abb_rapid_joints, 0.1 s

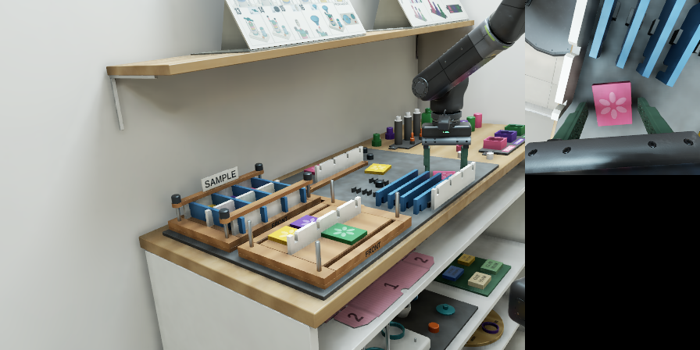R joints -9 24 101 0 55 52, 465 1 28, 0 0 -100, 68 74 0, 72. Torso joints 327. Base. Camera -386 845 414, 88 -36 -30, -40 -91 -9
MoveAbsJ [-9.5,24.5,100.5,-0.2,55.0,52.2], vmax, fine, tool0;
g_MoveTo 71.9;
Set_torso [326.8];
Set_base [0.0,0.0,0.0];

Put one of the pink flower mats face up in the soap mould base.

MoveAbsJ [-9.5,24.7,100.6,-0.2,54.6,52.2], vmax, fine, tool0;
Set_base [-0.1,0.0,0.0];
